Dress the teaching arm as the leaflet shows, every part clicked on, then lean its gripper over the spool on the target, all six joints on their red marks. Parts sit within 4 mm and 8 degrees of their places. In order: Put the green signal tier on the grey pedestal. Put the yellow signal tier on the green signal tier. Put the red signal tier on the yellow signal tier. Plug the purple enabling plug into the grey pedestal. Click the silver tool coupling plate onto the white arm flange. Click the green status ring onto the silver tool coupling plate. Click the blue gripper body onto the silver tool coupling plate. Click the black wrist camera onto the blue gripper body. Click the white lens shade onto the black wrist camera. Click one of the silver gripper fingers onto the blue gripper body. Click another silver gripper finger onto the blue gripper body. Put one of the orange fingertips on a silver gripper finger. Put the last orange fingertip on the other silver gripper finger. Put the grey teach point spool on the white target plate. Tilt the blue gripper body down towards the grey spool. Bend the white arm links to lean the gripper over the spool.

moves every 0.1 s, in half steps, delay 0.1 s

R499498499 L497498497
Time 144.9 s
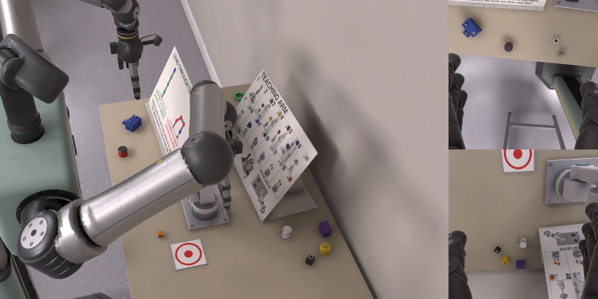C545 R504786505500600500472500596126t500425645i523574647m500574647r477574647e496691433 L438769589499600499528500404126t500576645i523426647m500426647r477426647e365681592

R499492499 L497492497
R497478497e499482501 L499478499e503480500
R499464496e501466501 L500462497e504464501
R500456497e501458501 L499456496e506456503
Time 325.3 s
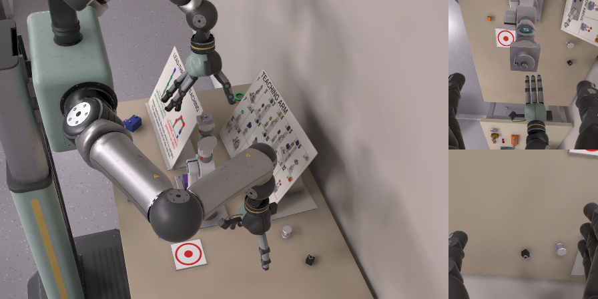C545 R527808471500600500458500591126t500426644i523572647m500572646r477572647e482713418 L494746538504598479597501524126t500573646i523397629m500427647r477399631e459666623

L501514532500506500500t500498499m500503500r500498498
L506532562502514501500t500494500m500507500
L510548593502522501500t500491500m500510500
L511556610504528499500t500490499m500510499e486520567
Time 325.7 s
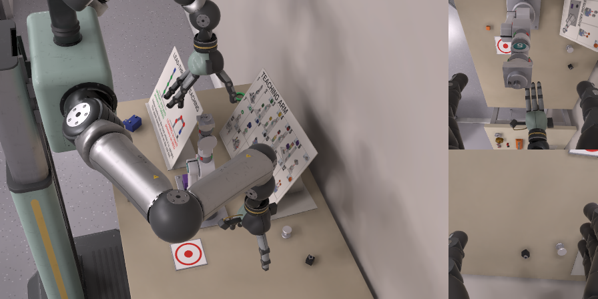C545 R527808471500600500458500591126t500426644i523572647m500572646r477572647e482713418 L495751547502598480599501517121t500570646i523397629m500432647r477400631e459668628

L511560616504532499500t500491499m500510499e481520563
L510558614504534499500t500492500m500510500e481520557
L510560614506536500500t500494500m500511500
L511560616507538498500t500494500m500511501
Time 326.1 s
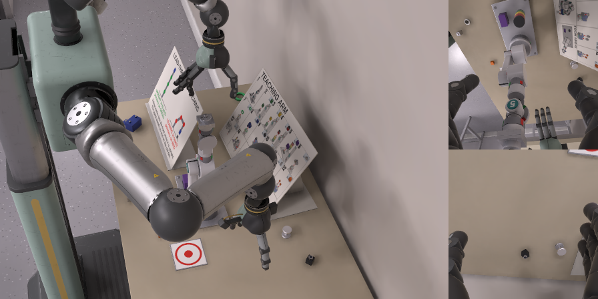C545 R527808471500600500458500591126t500426644i523572647m500572646r477572647e482713418 L498764572498598482600501492098t500560645i523397629m500444646r477400631e455673642

L511560616507542498500t500493500m500512498
L511560616507544498500t500492499m500512493
L512558612505542497500t500492500m500511489e491516522
L514560615505544497500t500492499m500505493e493526529
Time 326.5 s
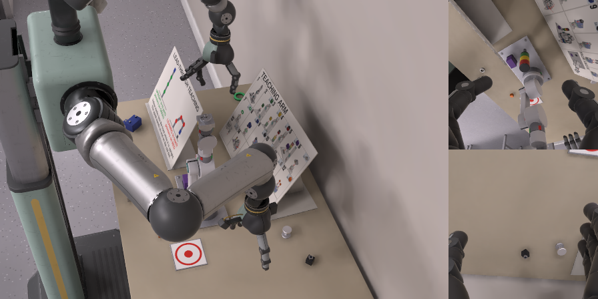C545 R527808471500600500458500591126t500426644i523572647m500572646r477572647e482713418 L501778597494599487592501462075t500553645i523397629m500460642r477400631e452678652

L514560613506546495500t500491496m500504493e497546539
L514562615506546495500t500491493e498568548
L514562613506544495500t500491490e498568543
L516564613506544495500t500495493e497564537
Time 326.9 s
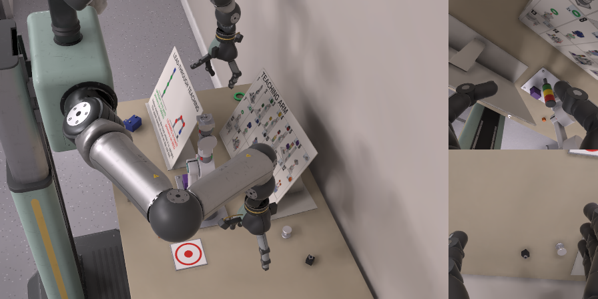C545 R527808471500600500458500591126t500426644i523572647m500572646r477572647e482713418 L504792622493599492574500433058t500542641i523397629m500466634r477400631e450687661

L519566612506546493500t500496494e497560530
L520568608504544493500t500497496e496560526
L521568604504542495500t500498500i500501501m500503499r500498498e501560519
L525570604504540495500t500497502i500505504m500509497r500501500e507560512
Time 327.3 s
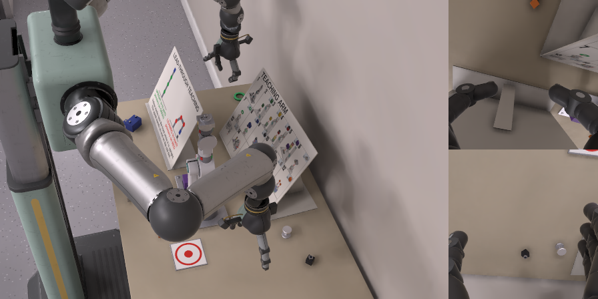C545 R527808471500600500458500591126t500426644i523572647m500572646r477572647e482713418 L508807646494600497548500412052t500536633i523397629m500466633r477400631e449701668

L530574603502538494500t500500499i500500501m500499500r500498498e513564506
L532578595502536494500i500499499m500497501r500496496e523562494
L536586588502534494500r500494494e535558481
L543588573500532494500r500496496
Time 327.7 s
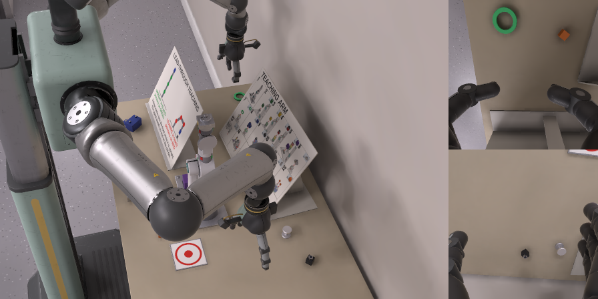C545 R527808472500600500458500591126t500426644i523572647m500572646r477572647e482713418 L515824669496600499521500402049t500535632i523398630m500467633r477401633e451714669

L538582553502526494500
L529570528502518494500r500496496
L517554511501510496500r500496496
L508536502
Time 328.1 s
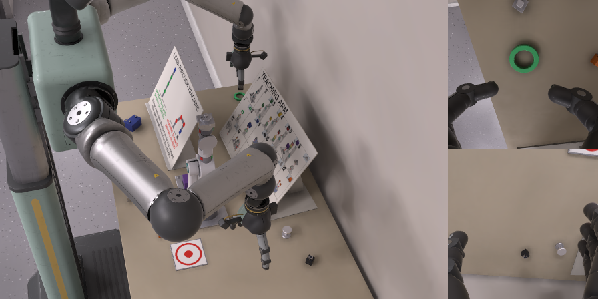C545 R527808471500600500458500591126t500426644i523572647m500572646r477572647e482713418 L522841679499600500504500400051t500535632i523398629m500466633r477402633e460727662

L501518498501502498500
Lr500496496
L499498498
hold
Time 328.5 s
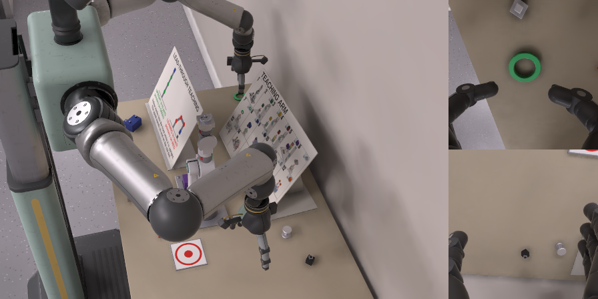C545 R527808471500600500458500591126t500426644i523572647m500572646r477572647e482713418 L523845679499600500503500400051t500535632i523398629m500466633r477402633e462731660

hold
Lr500496496
hold
L499498498
hold
Lr500496496
hold
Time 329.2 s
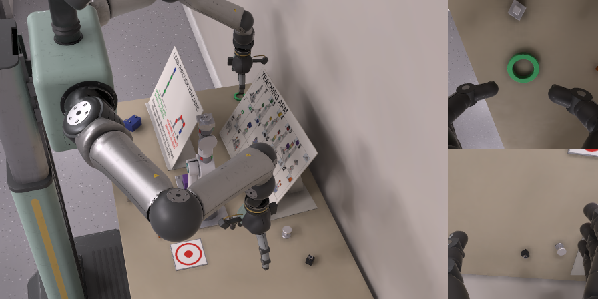C545 R527808471500600500458500591126t500426644i523572647m500572646r477572647e482713418 L523845679499600500503500400051t500535632i523398629m500466633r477402633e462731660

hold
L498516501
L498536501r500496496
L496546501499500498500
L498542499
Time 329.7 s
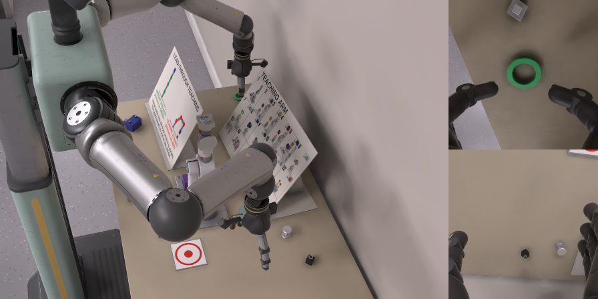C545 R527808471500600500458500591126t500426644i523572647m500572646r477572647e482713418 L523850679499600500503500400051t500535632i523398629m500466633r477403634e463734658

L498532501
L498524499
L496516499r500496497
L496508499
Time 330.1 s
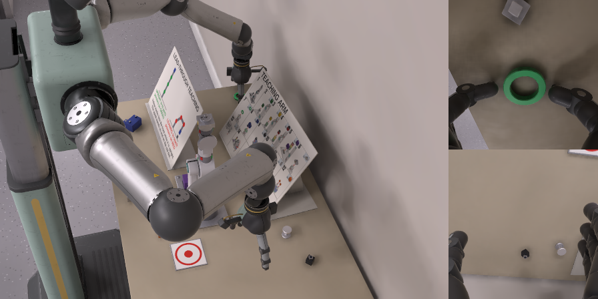C545 R527808471500600500458500591126t500426644i523572647m500572646r477572647e482713418 L523857679500600500503500400051t500535632i523398629m500466633r477403634e464741656

hold
Lr500496496
Lt500498497m500501497
Lt500495497m500505497
Lm500505498
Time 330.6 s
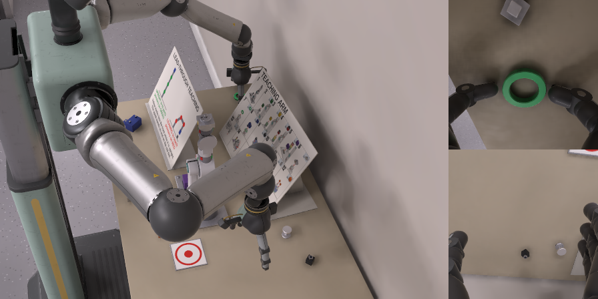C545 R527808471500600500458500591126t500426644i523572647m500572646r477572647e482713418 L523858679501600500502500400051t500535631i523398629m500467632r477401632e464742655

Lm500505500
Lm500505500
Lt500498500m500505500
Lt500495500m500502499
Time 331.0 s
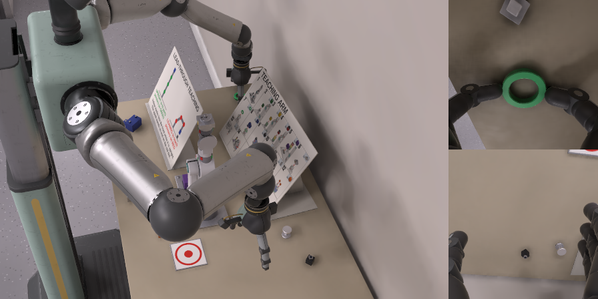C545 R527808471500600500458500591126t500426644i523572647m500572646r477572647e482713418 L523858679501600500503500400041t500531629i523398629m500472631r477402633e464742655

Lt500491498i500504504m500507497r500498499
Lt500488496i500506505m500513494r500502501
Li500506505m500515493r500505504
Li500506505m500515494r500506505
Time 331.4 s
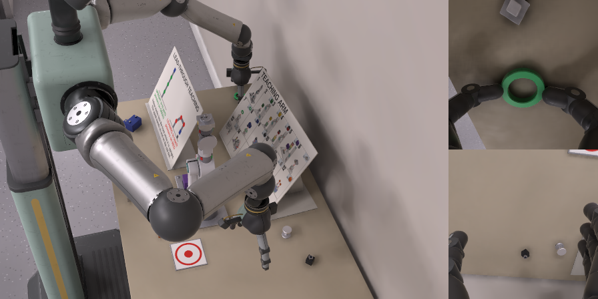C545 R527808471500600500458500591126t500426644i523572647m500572646r477572647e482713418 L523858679501600500503500400038t500528629i523402633m500472630r477403634e464742655

Li500506505r500507505
Li500507505r500506504
hold
Lr500505503
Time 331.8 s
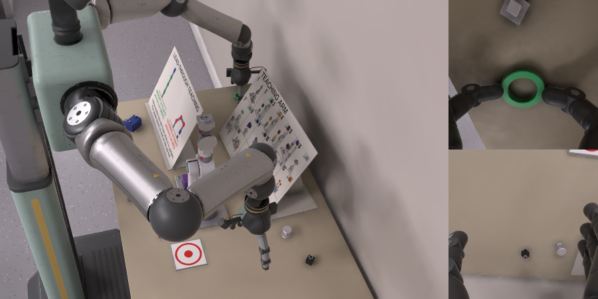C545 R527808471500600500458500591126t500426644i523572647m500572646r477572647e482713418 L523858679501600500503500400038t500528629i523409639m500473630r477410639e464742655

Li500504503r500505503
Li500505503r500505503
L498486499500498500500
L497464497500496500500i500501501r500503501
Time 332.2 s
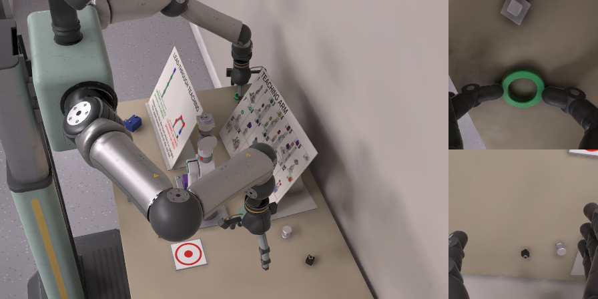C545 R527808471500600500458500591126t500426644i523572647m500572646r477572647e482713418 L523857679500600500503500400038t500528629i523412640m500473630r477415642e464742656

L491434487500492500500i500503501
L481404471500484500500i500502501r500503501
L474392455500476500500i500502501r500504502
L472392441500472500500i500504502r500504502
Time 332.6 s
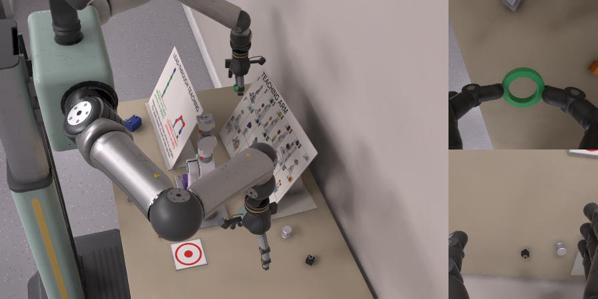C545 R527808471500600500458500591126t500426644i523572647m500572646r477572647e482713418 L521842675501600500512500401038t500528629i523415642m500473630r477418643e459730663

L471398431499470502500
L472404425499470502500
L474408419499466502500
L473412415499464502500i500502501
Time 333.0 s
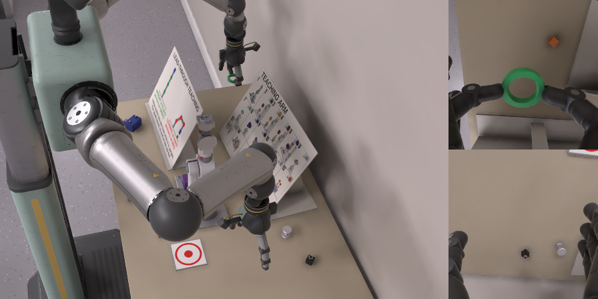C545 R527808471500600500458500591126t500426644i523572647m500572646r477572647e482713418 L515820659501600500535500406038t500528629i523419644m500473630r477422645e450716671

L475418411499464502500
L476422405498462501500e507456485
L477424401498460501500e513446477
L478428399499460502500e521438465
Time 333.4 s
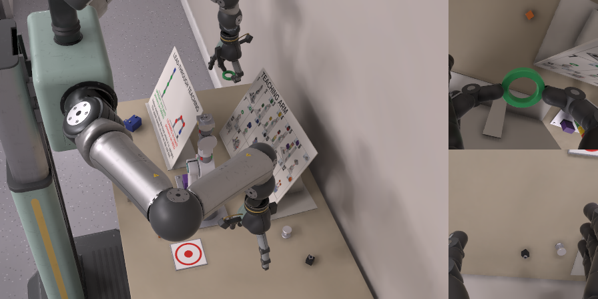C545 R527808471500600500458500591126t500426644i523572647m500572646r477572647e482713418 L510803639501600500559499420038t500528629i523420645m500473630r477422645e447707671

L479430398499460502500e525436457
L479434396498460501500e525438451
L482434394498460501500e526442447
L482436394498460501500e524440442
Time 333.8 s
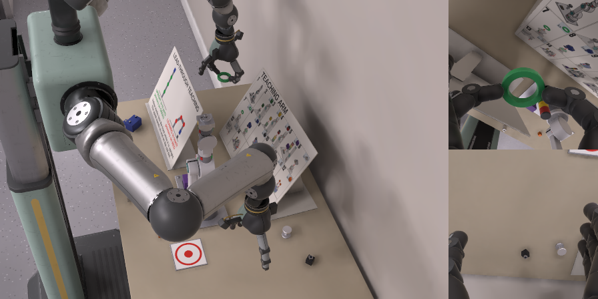C545 R527808471500600500458500591126t500426644i523572647m500572646r477572647e482713418 L506788617501600500581499441038t500528629i523420645m500473630r477422645e451693663

L482438394498460501500e527450439
L480440392499460502500e523444430
L482440392500460500500e522448427
L482442392498462499500e523464432
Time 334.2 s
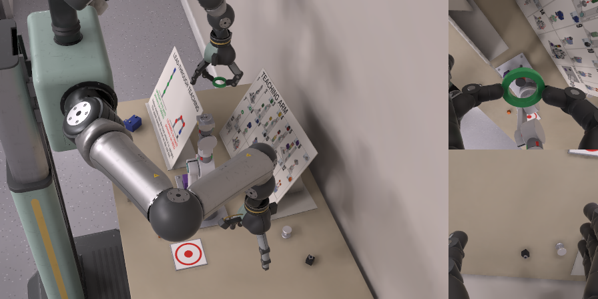C545 R527808471500600500458500591126t500426644i523572647m500572646r477572647e482713418 L503774594501600501595500468038t500528629i523420645m500473630r477422645e456680649

L482444392498462501500e516460425
L484446395498464501500e511456416
L484444393498466499500e513466416
L481444388498468499500t500490495i500501500m500514495e515478417
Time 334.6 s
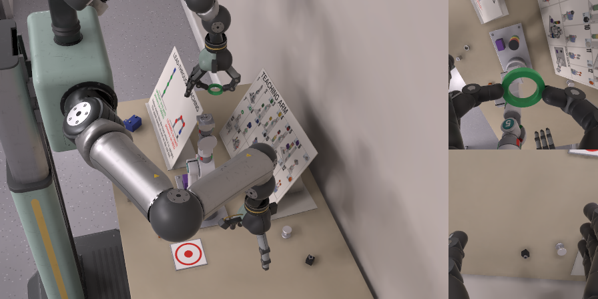C545 R527808471500600500458500591126t500426644i523572647m500572646r477572647e482713418 L500762570500600501600500496038t500528629i523420645m500473630r477422645e459670632

L483448390498470501500e505470407
L483450390499472502500e494466400
L484460401500476500500i500501500e498480410
L485476416498482499500
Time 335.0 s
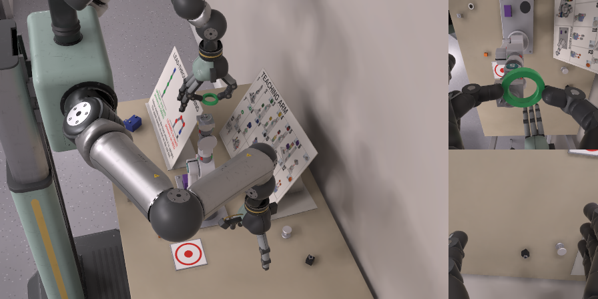C545 R527808471500600500458500591126t500426644i523572647m500572646r477572647e482713418 L497751545500600501598500518038t500528629i523421645m500473630r477422645e460663612

L488494442498488499500
L493514475498494499500
L497518495
hold
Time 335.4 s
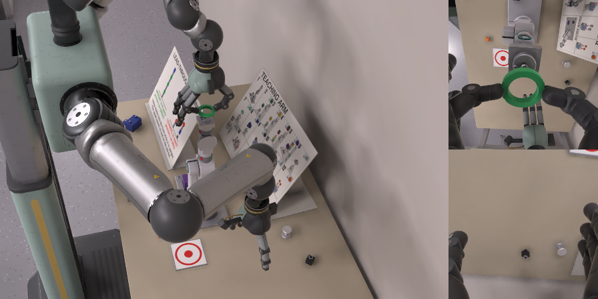C545 R527808471500600500458500591126t500426644i523572647m500572646r477572647e482713418 L495751535500600501597500526038t500528629i523422645m500473630r477422645e461664601

L496500501500500500500
L496498501
hold
hold
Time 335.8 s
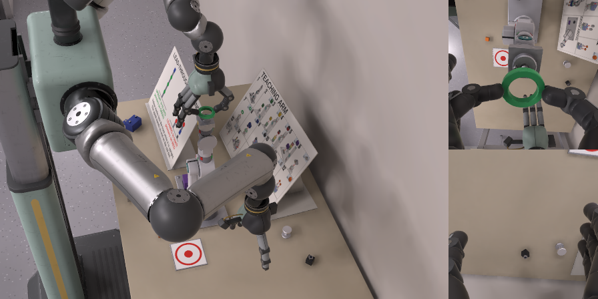C545 R527808471500600500458500591126t500426644i523572647m500572646r477572647e482713418 L495752535500600500597500526038t500528629i523422645m500473630r477422645e462664601

hold
L498500506
L496500505
hold
hold
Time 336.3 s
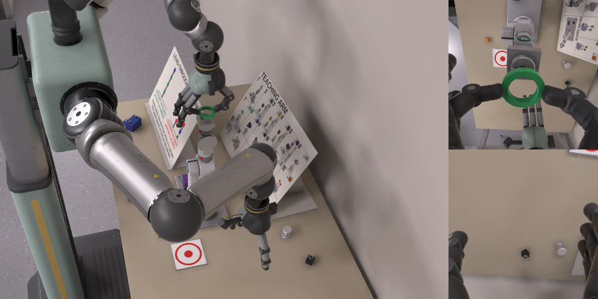C545 R527808471500600500458500591126t500426644i523572647m500572646r477572647e482713418 L496752535500600500597500526038t500528629i523422645m500473630r477422645e462665602

hold
L495516511503500497500m500513496
L492530519506500493500
L493530515
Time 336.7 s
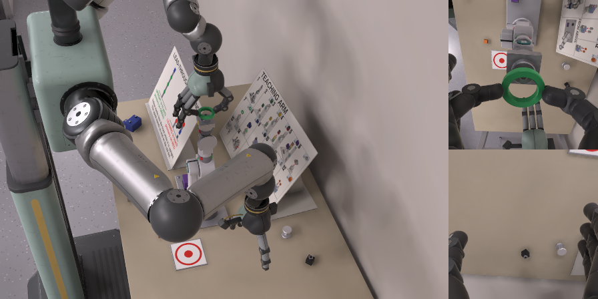C545 R527808471500600500458500591126t500426644i523572647m500572646r477572647e482713418 L495755536502600502597498526038t500528629i523422645m500473630r477422645e462665602

L496522505
L498516501501500498500
L498510501
hold
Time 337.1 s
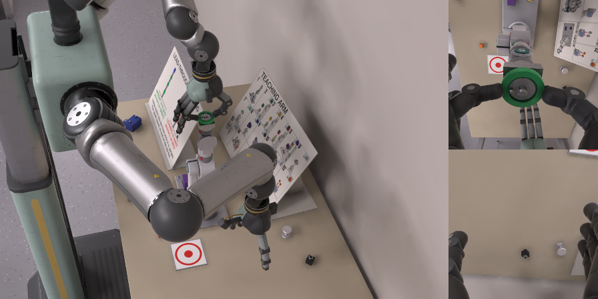C545 R527808471500600500458500591126t500426644i523572647m500572646r477572647e482713418 L495759538504600504597496526038t500528629i523422645m500473631r477422645e464667602

hold
L498508501
L498514501
L498520501
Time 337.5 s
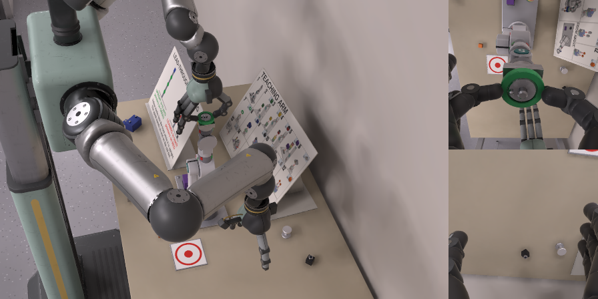C545 R527808471500600500458500591126t500426644i523572647m500572646r477572647e482713418 L495760538504600503597495526038t500528628i523422645m500472630r477422645e464667602

L498524501
hold
L496518501t500491499m500515495
hold
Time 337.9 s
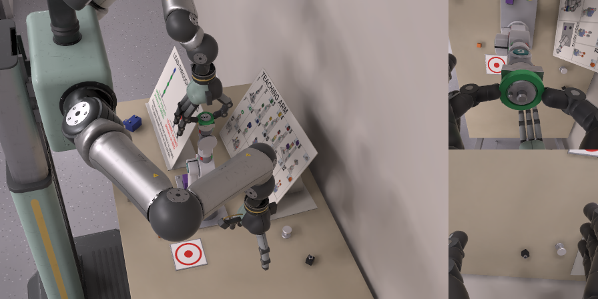C545 R527808471500600500458500591126t500426644i523572647m500572646r477572647e482713418 L495761538505600503596495526039t500528626i523422645m500471629r477422645e465668602

hold
L496518501
L496520501
hold
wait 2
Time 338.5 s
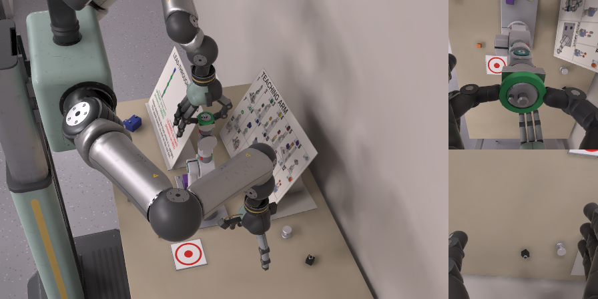C545 R527808471500600500458500591126t500426644i523572647m500572646r477572647e482713418 L495762537504600503596495526038t500528627i523422645m500472628r477422645e465669602

hold
L497504503
L497500503
L497496503
L495494503
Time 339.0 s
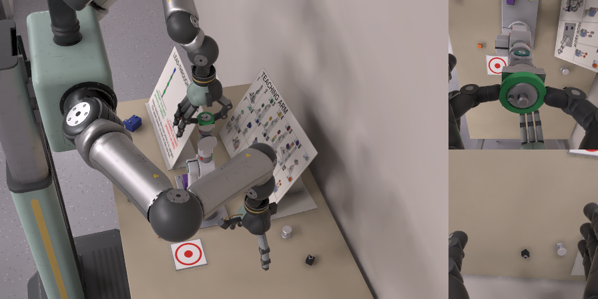C545 R527808471500600500458500591126t500426644i523572647m500572646r477572647e482713418 L495762537504600503597496526039t500528628i523422645m500472629r477422645e465669602

hold
L496496501
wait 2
Lt500489496
L498498501t500492497m500511497
Lt500497499m500504499
Lt500501500m500501500
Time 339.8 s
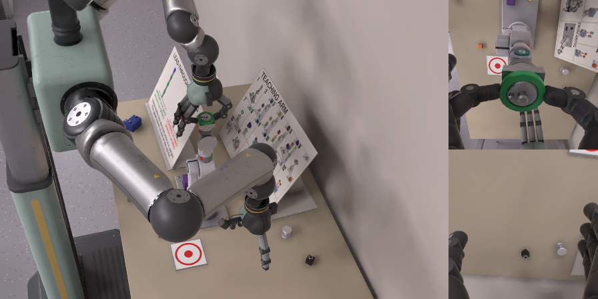C545 R527808471500600500458500591126t500426644i523572647m500572646r477572647e482713418 L495761537504600504597496526040t500529629i523422645m500471630r477422645e465668602

Lm500500499
Lt500501500m500500499
Lt500501500m500499500
Lt500503500m500497501
Lt500507503i500492496m500494506r500492496
Lt500506503i500486493r500486492
Lt500504502i500486492m500498503r500486492
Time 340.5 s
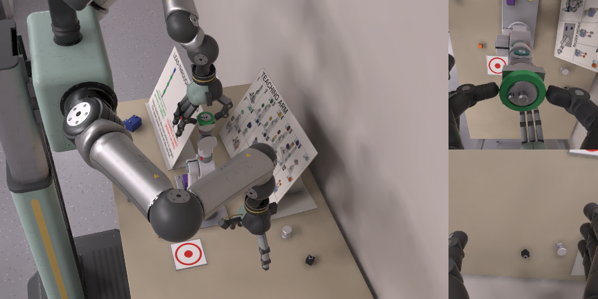C545 R527808471500600500458500591126t500426644i523572647m500572646r477572647e482713418 L495761537504600504597496526050t500534631i523419643m500466634r477418643e465668602

Lt500501501i500487491r500487491
L495492503i500488491m500501499r500488491
L494486505t500500501r500491493
L494488505i500494496r500494495
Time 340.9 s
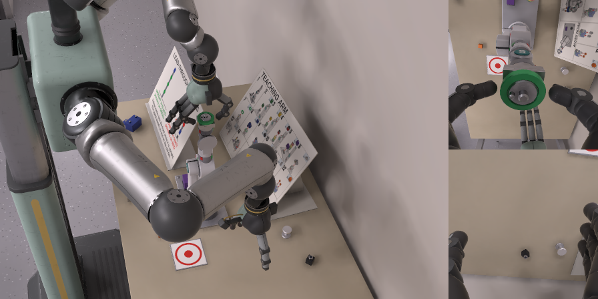C545 R527808471500600500458500591126t500426644i523572647m500572646r477572647e482713418 L495760538504600504597496526053t500536633i523402633m500465635r477402633e465668602

Li500497498
hold
Lt500498497m500501498
Lt500495496m500505496
hold
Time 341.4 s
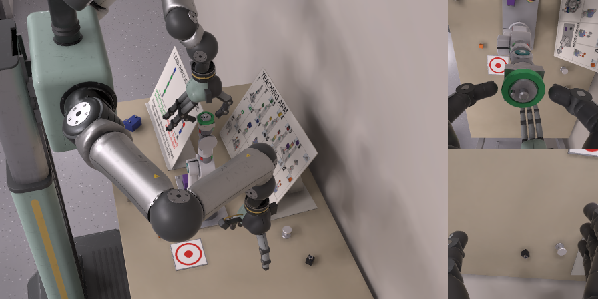C545 R527808471500600500458500591126t500426644i523572647m500572646r477572647e482713418 L495760538504600504597496526051t500535632i523398630m500466633r477398629e464667603

Lm500504498
Lm500504499
Lm500505500
Lt500499500m500505500
Lt500496500m500499500
Lt500494500m500499500
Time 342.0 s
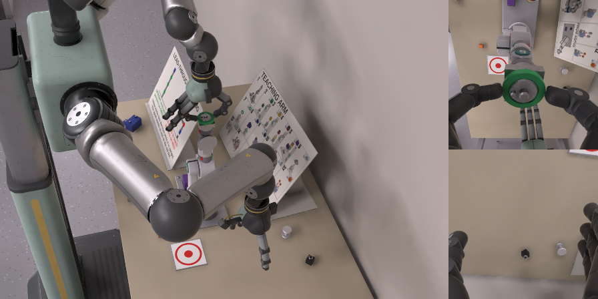C545 R527808471500600500458500591126t500426644i523572647m500572646r477572647e482713418 L494760538504600504597496526041t500531629i523398630m500473631r477398629e464667603

hold
Lt500499499m500505498
L496500501t500498499i500502502m500509497r500504503
Li500503503r500505504
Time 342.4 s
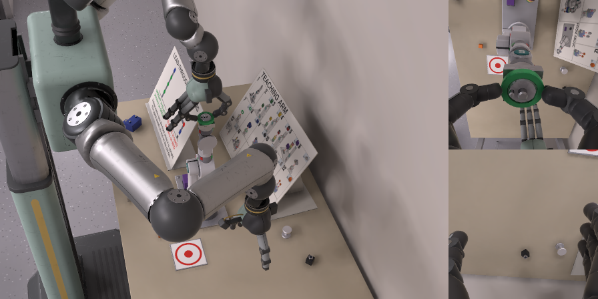C545 R527808471500600500458500591126t500426644i523572647m500572646r477572647e482713418 L495760538504600504597496526039t500528629i523398630m500471631r477398629e464667603

Li500504503m500506498
Lr500503503
Li500502502m500505499r500503503
Li500504503r500504503
